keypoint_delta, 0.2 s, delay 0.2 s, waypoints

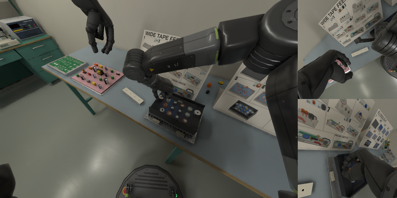R 55 360 313, 0 100 -1, 96 0 30, 19, tips 15 29 125, 25 63 126, 7 63 127, -10 40 66, -21 39 60. L -167 151 348, -26 91 -34, -45 -42 -79, 23, tips 15 -28 124, 23 -66 125, 7 -66 126, -10 -41 66, -21 -40 59. Base. Head 4 42. Camera 453, -1 77 64, 100 1 0

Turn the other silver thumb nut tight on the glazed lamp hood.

R499501499515499506483499496t504530486i497486494m499486492r500500496l501501496 L500500499497498498501502505t500500500m500500499l500500500 B500499500
